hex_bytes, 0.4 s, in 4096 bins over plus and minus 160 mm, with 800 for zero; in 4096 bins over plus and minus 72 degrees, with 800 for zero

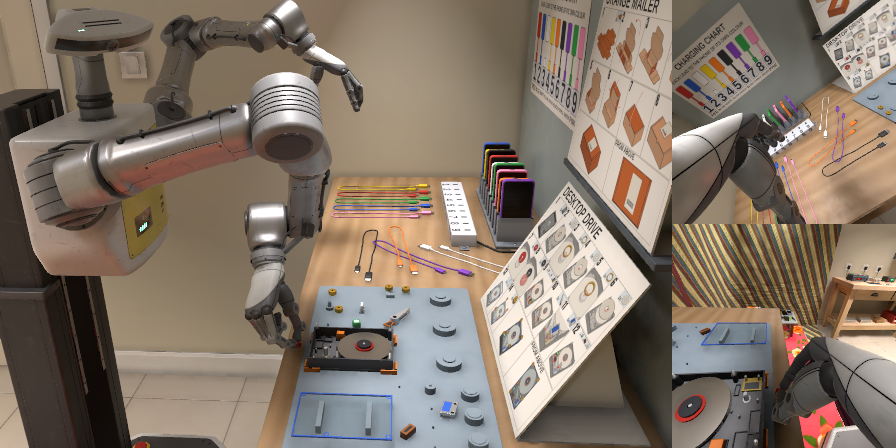R -89 625 966, 45 87 -19, -46 5 -88, 0, tips 18 41 123, 19 59 124, 7 48 73, -11 44 65. L -18 327 1560, 0 100 0, -100 0 9, 104, tips 9 10 133, 25 -112 135, 6 -113 135, -11 -113 131. Base. Camera 662, -1 38 92, 100 2 0

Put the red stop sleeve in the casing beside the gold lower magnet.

8D685A7AA7C76BE8B3FFF800800800800800800800800800800800800800800800800800800000800800800800800800800800800800800800800800800
